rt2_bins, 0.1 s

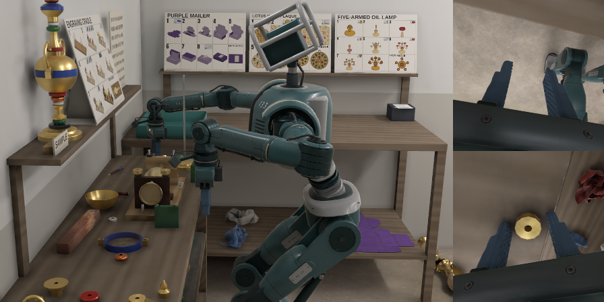R 546 -495 762, 0 0 -100, 39 -92 0, 45. L 279 402 861, 0 0 -100, 0 -100 0, 40. Base. Camera 180 1933 1420, 3 -97 -25, -100 -3 1

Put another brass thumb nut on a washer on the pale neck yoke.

0 128 128 128 128 128 128 150 128 128 128 128 128 128 163 128 128 128
